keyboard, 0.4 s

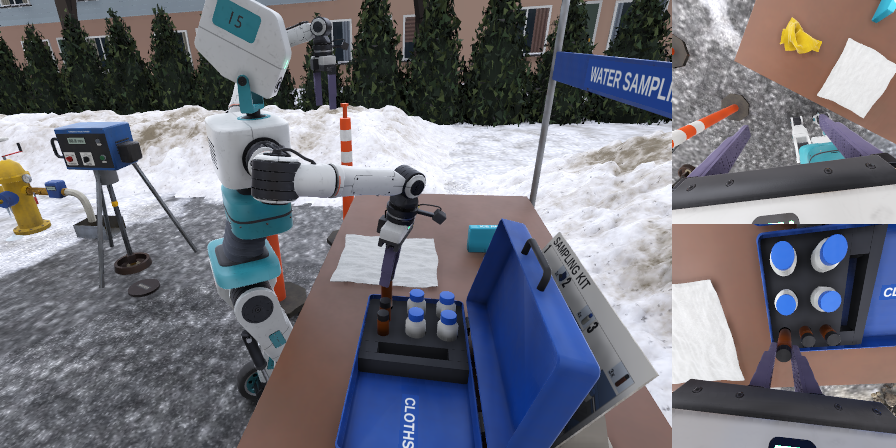R 101 534 835, -16 98 7, -42 0 -91, 27. L -48 202 1528, 0 100 0, 39 0 -92, 128. Base. Camera 667, -2 42 91, 100 5 0

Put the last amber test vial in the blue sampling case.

R> f9 x4
